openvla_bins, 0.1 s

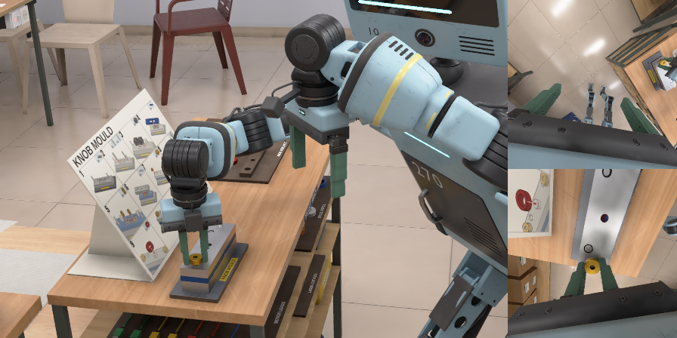R -114 170 1645, 5 91 41, 98 -13 16, 25. L 98 8 1296, 5 91 42, -43 -36 83, 110. Base. Camera 920, -5 -91 -42

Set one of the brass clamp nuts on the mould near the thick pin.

128 128 128 128 132 130 83 128 128 128 128 128 128 255 128 128 128
